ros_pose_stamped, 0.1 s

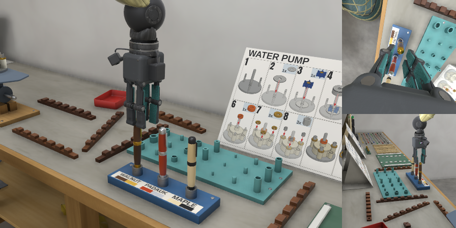R 698 -192 176, -5 1 -100, 98 17 -5, 32. Base. Camera 185 -852 509, 63 69 -37, 74 -67 0
pose: {position: {x: 0.6979, y: -0.1919, z: 0.1763}, orientation: {x: -0.643, y: -0.766, z: 0.013, w: 0.023}}
gripper: {position: 0.0318}
base: {forward: 0.0000, left: 0.0000, turn_left: 0.000}

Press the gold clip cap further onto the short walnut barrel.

pose: {position: {x: 0.6980, y: -0.1912, z: 0.1737}, orientation: {x: -0.643, y: -0.766, z: 0.014, w: 0.023}}
